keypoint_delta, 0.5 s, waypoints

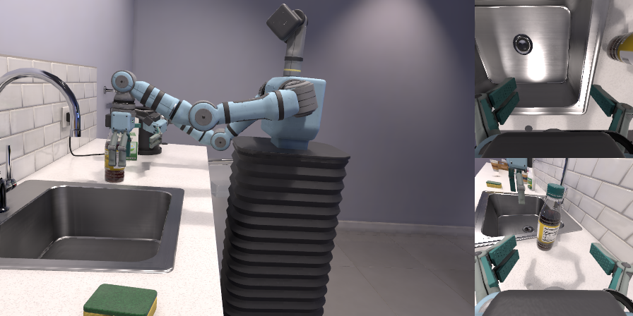R -361 228 1282, -38 33 -86, -92 -20 33, 120. L -318 252 996, 0 100 0, -11 0 99, 120. Camera 1278, 2 21 98, 100 -9 0

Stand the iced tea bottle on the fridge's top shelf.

R455520403541499508529555490 L500500500501500501500500501
